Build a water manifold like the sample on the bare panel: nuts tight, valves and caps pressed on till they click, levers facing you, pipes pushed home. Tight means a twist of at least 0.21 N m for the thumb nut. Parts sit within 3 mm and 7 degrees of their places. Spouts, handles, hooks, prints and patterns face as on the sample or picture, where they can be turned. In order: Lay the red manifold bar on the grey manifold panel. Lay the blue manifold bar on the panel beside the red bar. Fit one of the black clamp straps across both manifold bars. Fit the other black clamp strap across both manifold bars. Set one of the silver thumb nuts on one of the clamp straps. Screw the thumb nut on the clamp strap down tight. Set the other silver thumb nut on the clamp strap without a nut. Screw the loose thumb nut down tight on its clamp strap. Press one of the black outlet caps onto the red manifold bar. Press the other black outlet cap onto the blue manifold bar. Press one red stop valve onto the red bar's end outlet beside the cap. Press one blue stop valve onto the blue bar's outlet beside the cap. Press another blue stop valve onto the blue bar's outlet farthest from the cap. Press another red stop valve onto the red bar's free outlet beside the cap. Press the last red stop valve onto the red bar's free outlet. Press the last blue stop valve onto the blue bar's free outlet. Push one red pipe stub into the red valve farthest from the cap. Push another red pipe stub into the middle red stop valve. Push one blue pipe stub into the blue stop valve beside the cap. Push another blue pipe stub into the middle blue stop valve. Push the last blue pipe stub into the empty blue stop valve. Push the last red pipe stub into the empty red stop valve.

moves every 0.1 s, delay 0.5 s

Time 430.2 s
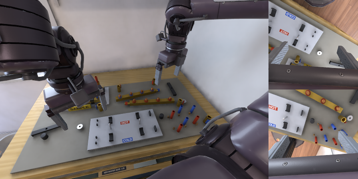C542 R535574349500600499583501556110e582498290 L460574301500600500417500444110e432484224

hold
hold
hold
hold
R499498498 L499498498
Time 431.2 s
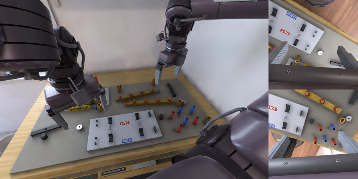C542 R535573350500600500583500556110e583498291 L461574302500600500417500444110e433484225

R499474498e497478500 L499475498e502480500
R499477498e498479501 L499478498e502480501
R500480498e499480502 L500480498e501481503
R500480499e499480502 L500480499e501481503
R500479499e498480502 L500479499e501481502
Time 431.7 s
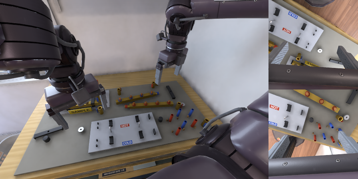C542 R535572350500600500583500556110e583499291 L461573302500600500417500444110e433485225

R500480498e499480502 L500480498e501481502
R500479498e499480502 L500480498e500481502
R500480498e499480502 L499481498e500481503
R499480498e499480502 L499480498e501481503
R499479498e498480502 L500479498e501480502
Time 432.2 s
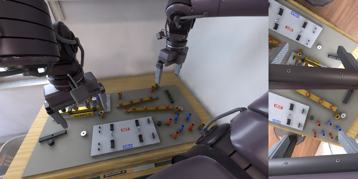C542 R535572350500600500583500556110e583498291 L461572302500600500417500444110e434484225

R500479498e498480502 L500479498e501480502
R500480498e499480502 L500480498e501481503
R500479498e498480502 L500480498e501481503
R500479499e498480502 L500480499e501481502
R500480499e499480502 L499481499e501481503
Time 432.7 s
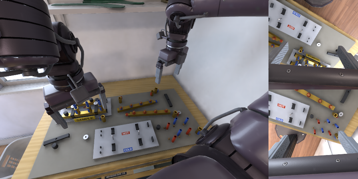C542 R535572350500600500583500556110e583498291 L461572302500600500417500444110e433484225

R500480498e499480502 L499480498e501480502
R499481498e499480502 L500481498e500481503
R499484498e500482503 L500484498e499482504
R500489498e501487504 L500489498e500486505
hold
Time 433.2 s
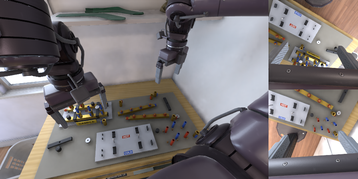C542 R535572350500600500583500556110e583498291 L461572302500600500417500444110e433484225

hold
hold
L499498498
hold
hold
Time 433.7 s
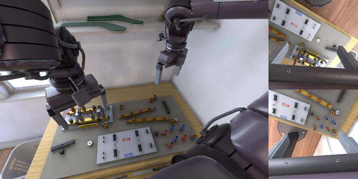C542 R535574350500600500583500556110e584499291 L461575302500600500417500444110e433484226

R500502499500500501500
R500511503500499502500
R501523508500498505500
R500536512500497507500
R497545512500497509500
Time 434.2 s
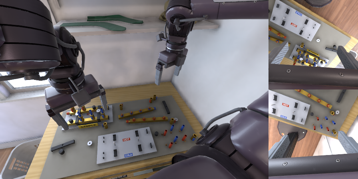C542 R535574350500600500583500556110e584498291 L461574302500600500417500444110e433484225

R493550510500497509500
R490549506500498509500
R489543501500499509500
R490532498500500507500e510529511
R493518498500500504500
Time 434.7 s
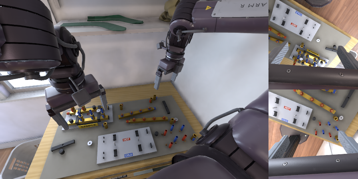C542 R534593356487599499579511560110e590509298 L461574302500600500417500444110e433484225

R497507498
R499500498501500500500
hold
hold
hold
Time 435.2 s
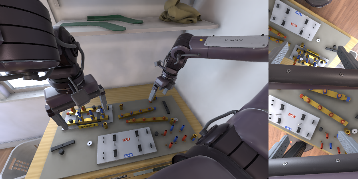C542 R530611357475597497577521561110e596524304 L461574301500600500417500444110e433484225

hold
hold
R501498496
hold
hold
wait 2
